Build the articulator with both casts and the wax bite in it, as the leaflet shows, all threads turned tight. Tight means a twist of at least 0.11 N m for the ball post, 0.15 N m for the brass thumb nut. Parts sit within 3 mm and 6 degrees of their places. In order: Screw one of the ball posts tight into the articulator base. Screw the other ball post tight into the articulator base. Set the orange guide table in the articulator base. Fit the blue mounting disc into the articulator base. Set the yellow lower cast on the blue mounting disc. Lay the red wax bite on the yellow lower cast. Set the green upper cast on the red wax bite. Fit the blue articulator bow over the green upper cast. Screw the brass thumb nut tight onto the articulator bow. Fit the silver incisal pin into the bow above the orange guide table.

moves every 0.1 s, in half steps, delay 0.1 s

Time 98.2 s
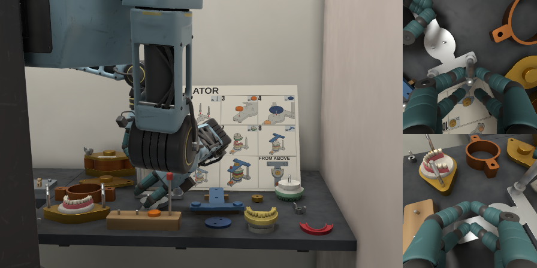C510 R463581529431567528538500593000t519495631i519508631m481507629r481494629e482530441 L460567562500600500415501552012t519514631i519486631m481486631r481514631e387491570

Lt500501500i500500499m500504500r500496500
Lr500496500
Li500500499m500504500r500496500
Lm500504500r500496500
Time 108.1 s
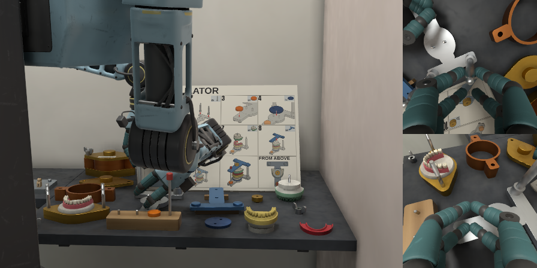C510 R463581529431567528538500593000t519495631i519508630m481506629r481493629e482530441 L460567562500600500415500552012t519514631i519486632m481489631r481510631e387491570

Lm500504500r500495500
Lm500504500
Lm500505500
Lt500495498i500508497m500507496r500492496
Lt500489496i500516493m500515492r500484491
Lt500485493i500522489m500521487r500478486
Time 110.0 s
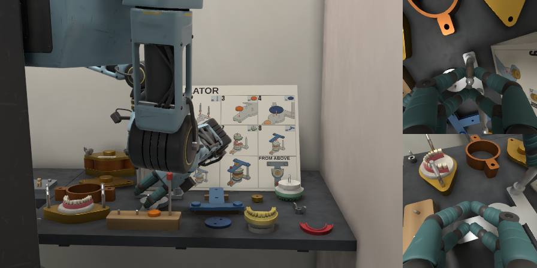C510 R463581529431567528538500593000t519495631i519508631m481507629r481493629e482530441 L461568555501600500557500582008t519512630i519488630m481494630r481504630e392486572

L480498486500644500500
L476498491500646500500e492476506
L477498497502646501500e494474508
L476498501502646501500e492474506
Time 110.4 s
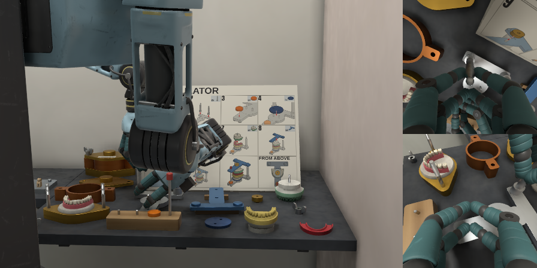C510 R463581529431567528538500593000t519495631i519508630m481507629r481493629e482530441 L458568553501600500599499514008t519512630i519488630m481494630r481504630e390482573

L478498505500644500500e491476505
L480498509500644500500e491474505
L483500514500644500500
Ri500497499 L486500517500644500500
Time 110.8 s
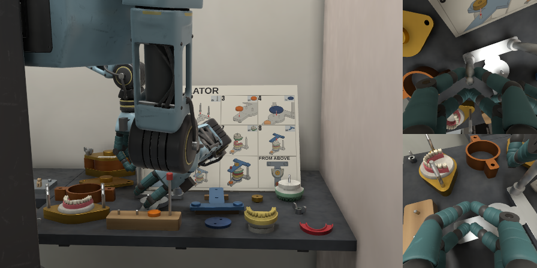C510 R463581529431566528538500593000t519495631i519508630m481507629r481494629e482530441 L455568554500600500584499445008t519512630i519488630m481494630r481504630e389479574

L489498520500644500500
L493498521500644500500
Rr500501500 L499498523500646500500
L505500522500646500500
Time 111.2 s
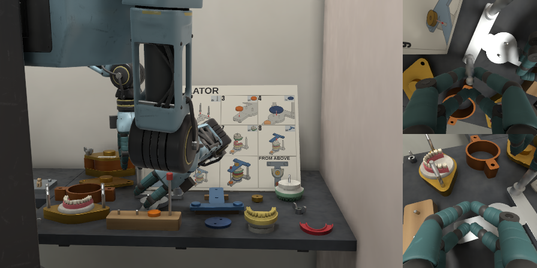C510 R463581529431566528538500593000t519495631i519508631m481507629r481494629e482530441 L453568557500600499517499402008t519512630i519488630m481494630r481504630e388476575

L509500520500646500500e519482505
L513498519501644498500e522482505
L517498514501644498500e525482505
L520498511501644498500e527482504
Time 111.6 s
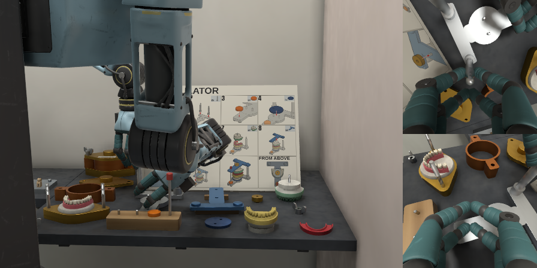C510 R463581529431567528538500593000t519495631i519508631m481507629r481493629e482530441 L454568561500600499439499420008t519512630i519488630m481494630r481504630e390473575

L521498507500632500500
L517498504502610501500
L513498500500576500500
L508498499500542500500
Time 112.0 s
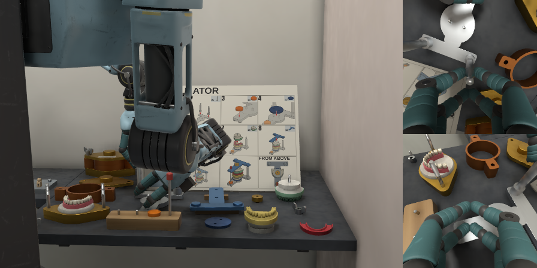C510 R463581529431567528538500593000t519495631i519508631m481507629r481493629e482530441 L457568562500600500401500484008t519512630i519488630m481494630r481504630e395471576

hold
hold
hold
hold
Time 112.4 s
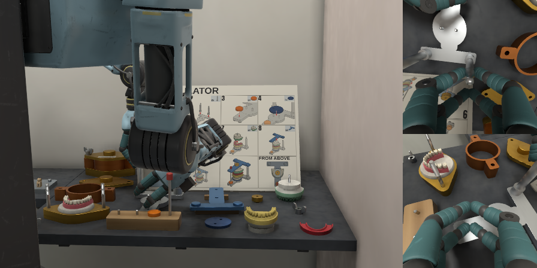C510 R463581529431567528538500593000t519495631i519508631m481507629r481493629e482530441 L458568563500600500400500502008t519512630i519487630m481494630r481504630e396470576

Lt500493497i500511496m500510495r500489495
Lt500501500i500501500m500499500r500499500
Lt500502500i500498500m500498500r500502500
L498500499t500504500i500496500m500496500r500504500
L498500499t500504500i500496500r500504500
Lt500503500m500497500
Lt499500500i500499500m500494500r500508500
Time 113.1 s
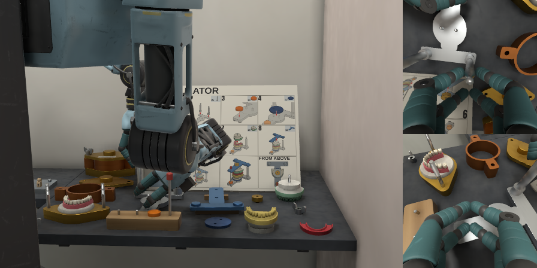C510 R463581529431567528538500593000t519495631i519508631m481507629r481493629e482530441 L458568563500600500400500502016t519516631i519484631m481490630r481508631e396470576

Lr500508500
L498500499500488500500t500499500m500495500
L496500499500468500500r500504500
L490498497500436500500t500501500
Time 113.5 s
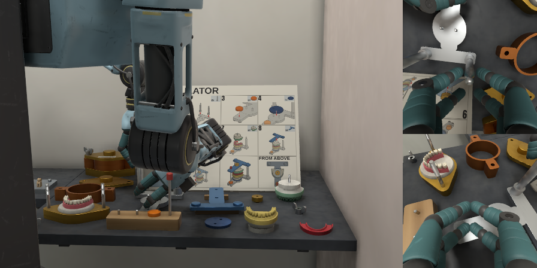C510 R463581529431567528538500593000t519495631i519508631m481507629r481493629e482530441 L457568563500600500400500501017t519516631i519483631m481485631r481515631e395470576

L485498493500406500500
L482498490500384500500
L482500488500372500500
L484500484500368500500
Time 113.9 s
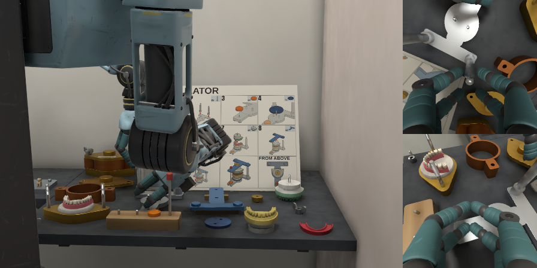C510 R463581529431567528538500593000t519495631i519508631m481507629r481493629e482530441 L455568562500600500410500457018t519517631i519483631m481483631r481517631e392472576

L488500483502366501500e487510497
L491500480500366500500
L495500478500366500500
L499500476500366500500
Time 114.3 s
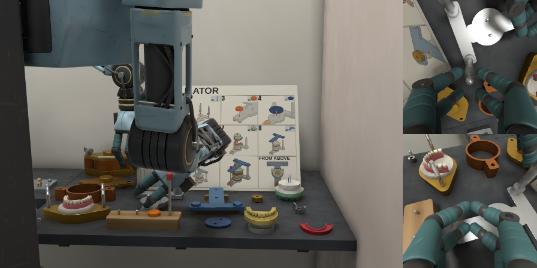C510 R463581529431567528538500593000t519495631i519508631m481507629r481493629e482530441 L453568560500600500463500407018t519517631i519483631m481483631r481517631e389474575

L503500477500366500500
L507500479500366500500
L509500479500368500500e504514498
L512500482500368500500
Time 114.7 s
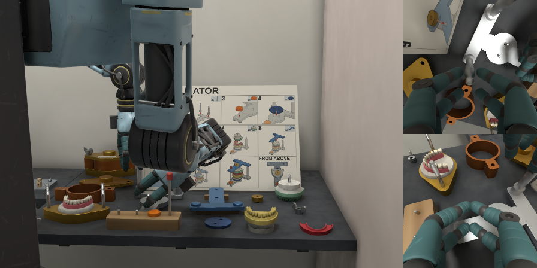C510 R463581529431567528538500593000t519495631i519508631m481507629r481493629e482530441 L453568556500600500538500407018t519517631i519483631m481483631r481517631e388477574

L516500484500368500500
L517500488500378500500
L515500491500400500500
L511498496500430500500
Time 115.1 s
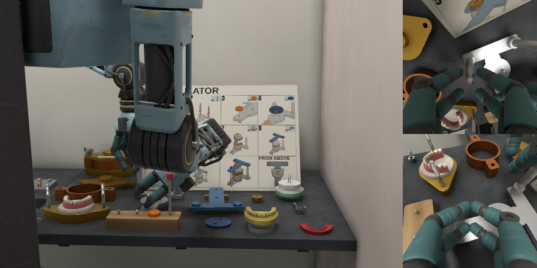C510 R463581529431567528538500593000t519495631i519508631m481507629r481493629e482530441 L455568553500600500590500457018t519517631i519483631m481483631r481517631e390480574

L505500497500462500500
hold
hold
hold
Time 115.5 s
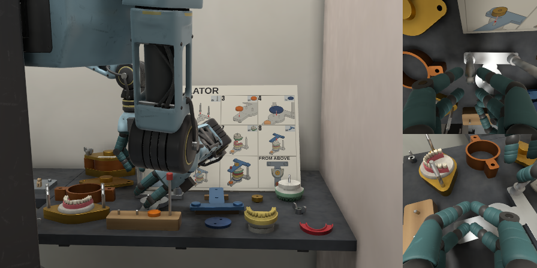C510 R463581529431567528538500593000t519495631i519508631m481507629r481493629e482530441 L457568553500600500599500487018t519517631i519483631m481483631r481517631e390482574

L500500500500500500500
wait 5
Lt500496500i500504500m500504500r500495500
hold
Li500504500
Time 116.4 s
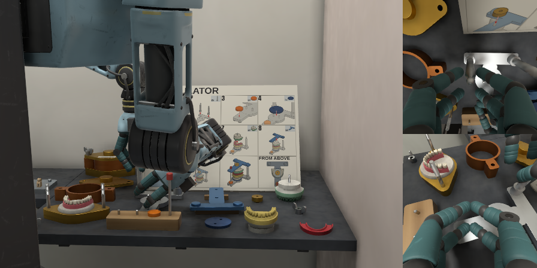C510 R463581529431567528538500593000t519495631i519508631m481507629r481493629e482530441 L457568553500600500599500487015t519516631i519484631m481485631r481515631e390482574

Li500504500m500504500r500495500
Lt500501500i500499500m500504500r500495500
Li500499500r500495500
Lm500504500r500495500
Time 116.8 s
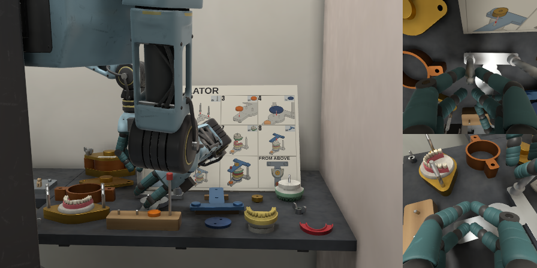C510 R463581529431567528538500593000t519495631i519508631m481507629r481493629e482530441 L457568553500600500599500487013t519515631i519486631m481489631r481510631e390482574

Lm500504500r500495500
hold
Lm500504500
Lt500496499i500507498m500506498r500493497
Lt500487495i500521491m500519490r500480489
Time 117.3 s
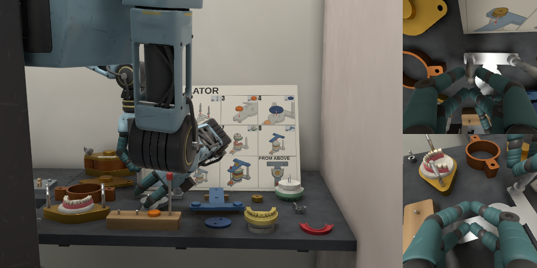C510 R463581529431567528538500593000t519495631i519508631m481507629r481493629e482530441 L457568553500600500599500487014t519515631i519485631m481492631r481506632e390482574

Lt500496500i500505500m500503500r500498499
Lt500494498i500511496m500512495r500488494
Lt500485493i500523488m500524486r500476485
Lt500478487i500533478m500534475r500466475
L497500500500512500500
L494498501500534500500i500533479m500533476r500466475
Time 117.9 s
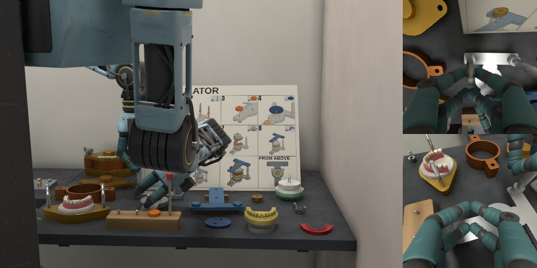C510 R463581529431567528538500593000t519495631i519508631m481507629r481493629e482530441 L457568553500600500599500487007t519512630i519489631m481494631r481504631e390482574

L490498502500566500500t500479489
L485498506500598500500e496480505
L484498510500620500500
L484498513500630500500
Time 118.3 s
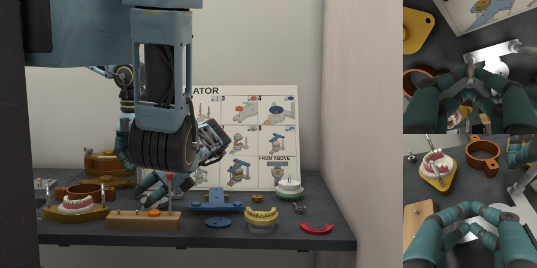C510 R463581529431566528538500593000t519495631i519508631m481507629r481493629e482530441 L455568554500600499587500451007t519512630i519489630m481494631r481504631e389480574

L487498515500634500500
L490498518500636500500
L495498519500638500500
L499498520500638500500e506478505
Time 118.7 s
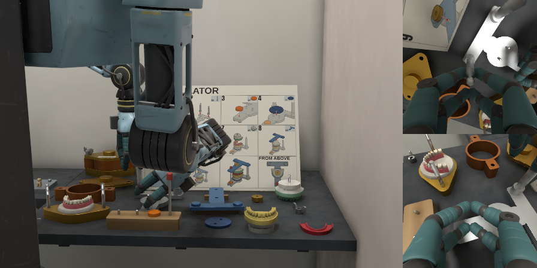C510 R463581529431567528538500593000t519495631i519508631m481507629r481493629e482530441 L453568557499600500529500404007t519512630i519489630m481494631r481504631e388477575

L503498518500632500500e511476506
L506498518500624500500
L507498514500604500500
L506498508500576500500
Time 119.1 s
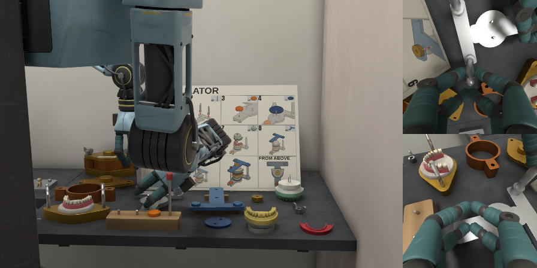C510 R463581529431567528538500593000t519495631i519508631m481507629r481493629e482530441 L453568560499600500457500410007t519512630i519489630m481494631r481504631e390474575

L505498504500546500500
Ri500496498
hold
hold
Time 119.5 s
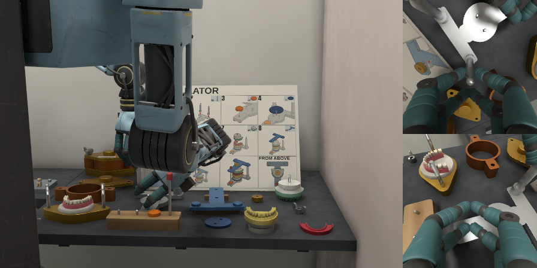C510 R463581529431567528538500593000t519495631i519508630m481507629r481493629e482530441 L454568561499600500434500425007t519512630i519489630m481494631r481504631e391473576

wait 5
L501498496
hold
Ri500497499
hold
hold
L501498498500508500500
Rr500502500 L501498498500514500500
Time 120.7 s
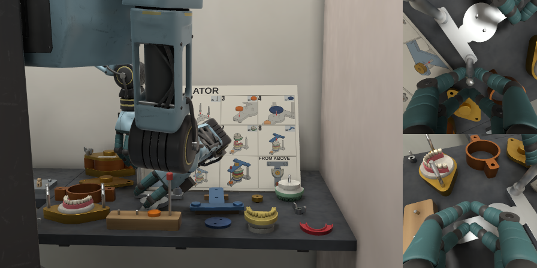C510 R463581529431567528538500593000t519495631i519508630m481506629r481493629e482530441 L454568561499600500434500425007t519512630i519489630m481494631r481504631e391473576

L503498500500524500500
L504498501498532499500
L504498501498532499500
L504498501500526500500
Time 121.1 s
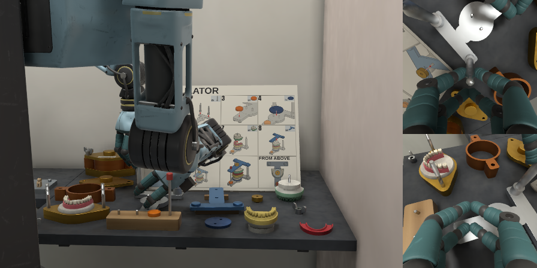C510 R463581529431567528538500593000t519495631i519508630m481506629r481493629e482530441 L454568561500600500425500434007t519512630i519489630m481494631r481504631e391473576

hold
Li501533478
hold
hold
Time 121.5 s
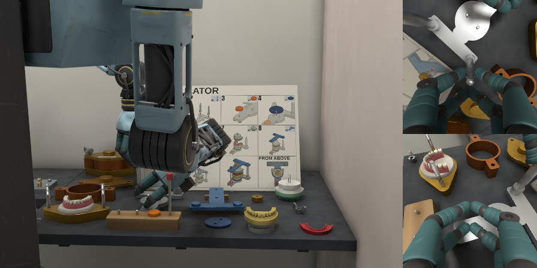C510 R463581529431567528538500593000t519495631i519508630m481506629r481493629e482530441 L455568562500600501419500441007t519512630i519489630m481494631r481504631e392472576

L501496498500508500500
L501498498500516500500
L503498500500522500500
L503498500498520499500
L501498498497514500500
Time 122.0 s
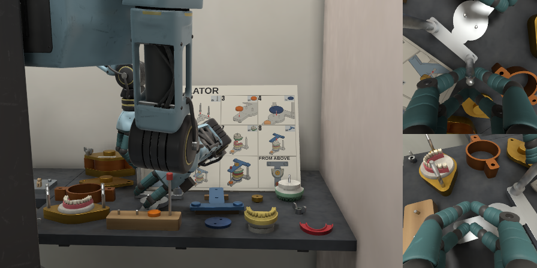C510 R463581529431567528538500593000t519495631i519508630m481506629r481493629e482530441 L455568562500600501416500446007t519512630i519489630m481494631r481504631e392472576

hold
L501496498500504500500
hold
Lt499479490i501533478
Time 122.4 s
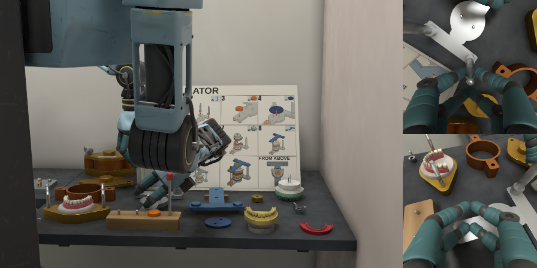C510 R463581529431567528538500593000t519495631i519508630m481506629r481493629e482530441 L455568562500600500413500451007t520512630i519489630m481494631r481504631e392472576

Li501533478
Li502533478
Li502533478
Li502533478
Li502533478
Li502533478
Li502533478
Li502533478
Li502533478
Li502533478
Lt499489496i501518491m500519490r500481490
Lt501500500i500500499m500499500r500499500
Lt500502500i500498500m500498500r500502500
Lt500504500i500496500m500496500r500504500
Lt499508500i500492500m500489499r500513499
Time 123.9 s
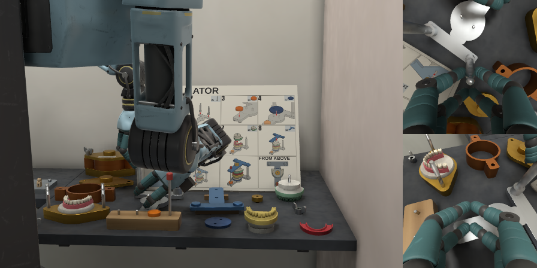C510 R463581529431567528538500593000t519495631i519508630m481506629r481493629e482530441 L455568562500600500413500451012t520514631i519486631m481491631r481506632e392472576

Lt499509500i500491500r500514499
Lt499504500i500495500m500491500r500511500
Lt499500500i500499500m500495500r500506500
Ri500496498
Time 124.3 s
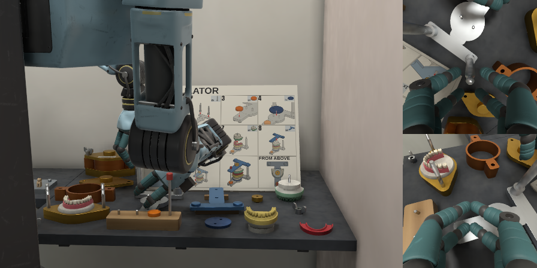C510 R463581529431567528538500593000t519495631i519508630m481506629r481493629e482530441 L455567562500600500413500451027t519522631i519479631m481482631r481517631e392472576

hold
hold
Ri500496499
hold
hold
L501502498
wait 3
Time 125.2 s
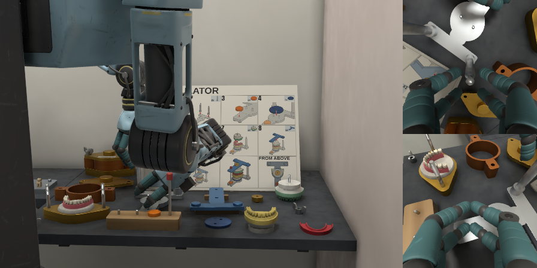C510 R463581529431567528538500593000t519495631i519508631m481507629r481493629e482530441 L455568562500600500413500451024t518520631i519480631m481480631r481520631e392472576

hold
Lt500499500i500503499m500504499r500496499
Ri500497498 Lt500491497i500514495m500515495r500485495
Lt500498500i500505499m500505499r500494499
Lt500489496i500516494m500516493r500483493
Lt500500501i500501500m500501500r500499500
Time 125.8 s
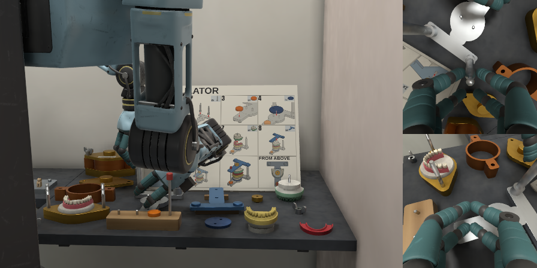C510 R463581529431567528538500593000t519495631i519508630m481507629r481493629e482530441 L455568562500600500413500451012t518515629i519487629m481489629r481511629e392472576

Lt500494498i500509497m500508497r500492497
L497498497500490500500t500493498i500512495m500508497r500492497
L495498496500472500500t500495498i500509497m500505498r500495498
L492498494500444500500t500496499i500507498m500502500r500498500
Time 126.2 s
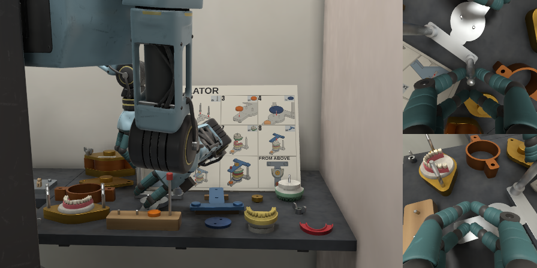C510 R463581529431567528538500593000t519495631i519508630m481507629r481493629e482530441 L455568562500600500413500451009t518514629i519488629m481493627r481506627e392472576

L490498490500416500500t500498500i500504499m500499501r500501501
L489498485500396500500t500500501i500502500m500498502r500502502e486504499
L488500483500386500500i500500501m500497502r500503502
L491500482500394500500t500501500m500496501r500504501
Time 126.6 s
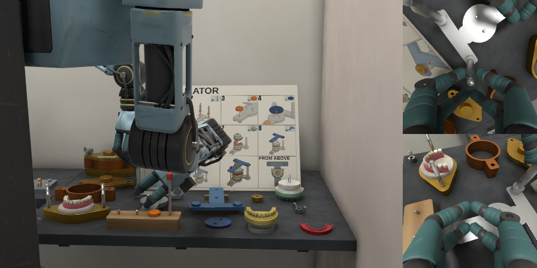C510 R463581529431567528538500593000t519495631i519508630m481507629r481494629e482530441 L454568560500600500439500421010t518515630i519488629m481492628r481507628e390473575

L494500485500412500500i500499500m500496501r500504501
L496500489500440500500t500499500i500501500m500498501r500502501
L499500494t500499500i500501500
Ri500496499 L500500497500486500500t500502501i500496501m500495501r500506501
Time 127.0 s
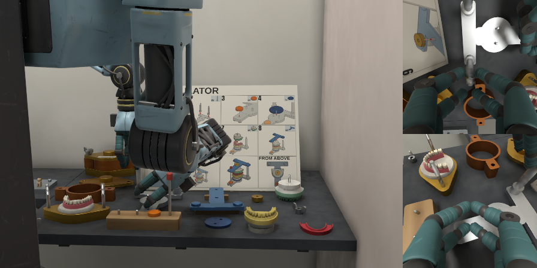C510 R463581529431567528538500593000t519495631i519508630m481507629r481494629e482530441 L453568558500600500488500401013t518515630i519486630m481488630r481511630e389475575

Lm500495501
Li500496501
Li500498500
Rr500501500
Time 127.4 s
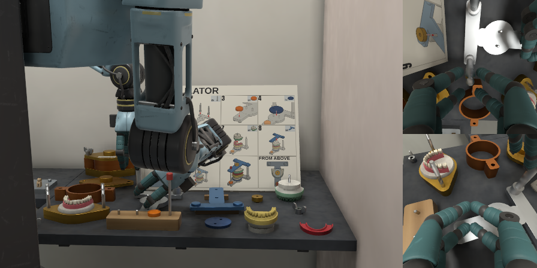C510 R463581529431567528538500593000t519495631i519508631m481507629r481494629e482530441 L453568558500600500494500400017t518517631i519483631m481484631r481516631e388475575

Li500501500
L498500499i500501500
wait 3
Lt500498500i500503500m500502500r500498500
Lt500495500i500505500m500504500r500496500
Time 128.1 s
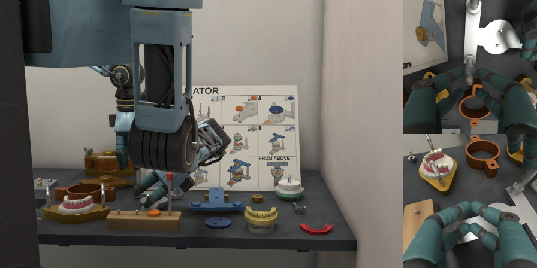C510 R463581529431567528538500593000t519495631i519508631m481507629r481494629e482530441 L452568558500600500494500400017t518517631i519483631m481484631r481517631e388475575

Li500505500
Lt500495500i500505500m500504500r500496500
Lt501500500i500500499m500504500r500496500
Li500500499m500504500r500496500
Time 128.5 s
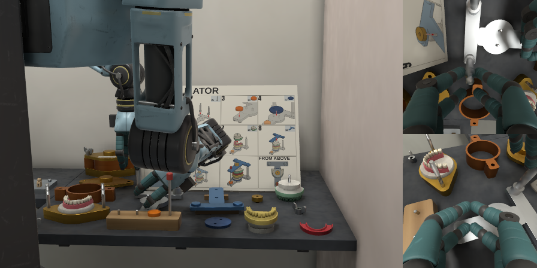C510 R463581529431567528538500593000t519495631i519508631m481507629r481494629e482530441 L452568558500600500494500400011t518513632i519486632m481488631r481513631e388475575

Lm500504500r500496500
Lm500504500r500496500
Lm500504500r500496500
Lm500504500r500496500
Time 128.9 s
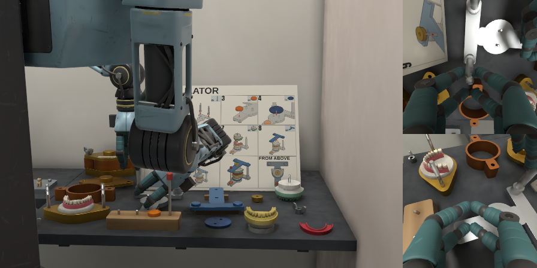C510 R463581529431567528538500593000t519495631i519508631m481507629r481493629e482530441 L452568558500600500494500400012t519514631i519486631m481492631r481508631e388475575

Lt500492497i500510496m500509496r500491496
Lt500482491i500525487m500523485r500477485
Lt500474485i500537476m500534473r500466473
L500498500500510500500t500474485i500537474m500534472r500465472
L500498503500526500500i500537474r500466473
Ri500497498 L501498506500544500500
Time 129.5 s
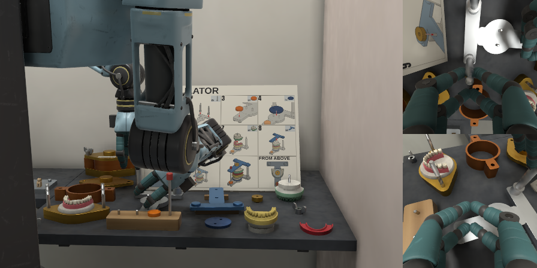C510 R463581529431567528538500593000t519495631i519508631m481507629r481493629e482530441 L452568558500600500493500400007t519511630i519488630m481495630r481505630e388475575

L502498507500560500500
L504498508500556500500
L503498505501544498500
L503498503501526498500
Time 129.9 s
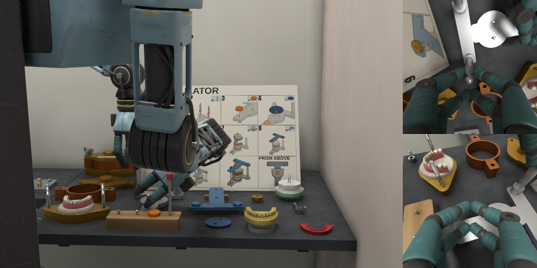C510 R463581529431567528538500593000t519495631i519508630m481507629r481493629e482530441 L452568559500600500466500406007t520511630i519488630m481496630r481505630e389474575

hold
hold
hold
hold
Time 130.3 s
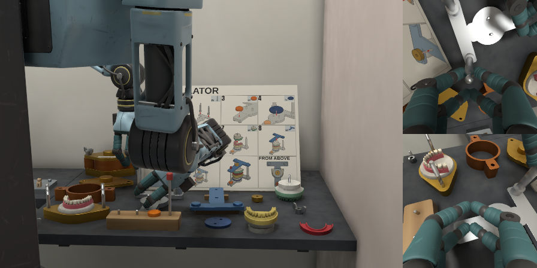C510 R463581529431566528538500593000t519495631i519508630m481506629r481493629e482530441 L453568560500600501456501410006t520511630i519488630m481496630r481505630e389474575

hold
L500496497
hold
Lt498476486i501537473
L501496496
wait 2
Ri500496499 L501496498500510500500
L503496500500518500500
L504496501500530500500
